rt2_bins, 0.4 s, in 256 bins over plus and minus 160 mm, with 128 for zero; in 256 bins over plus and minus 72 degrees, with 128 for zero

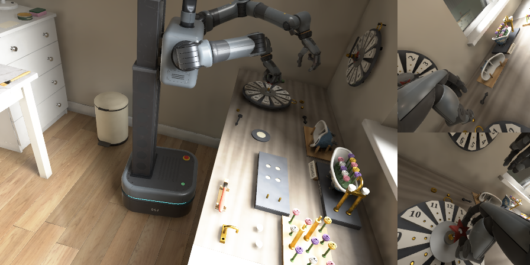R 549 167 859, 1 0 -100, 75 -67 0, 12, tips 17 26 107, 25 64 109, 6 44 68, -13 42 60. L 661 61 1032, 1 0 -100, -82 57 -1, 41, tips 17 -18 124, 26 -76 124, 6 -75 125, -13 -40 66. Base. Camera 118 -1282 1530, 5 80 -60, 99 5 15

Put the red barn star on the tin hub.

0 128 128 112 128 128 128 231 128 128 128 128 128 128 128 128 128 128 128 128 128 128 128 128 128 128 146 128 128 128 128 128 128 128 128 128 128 128 128 128 128 128
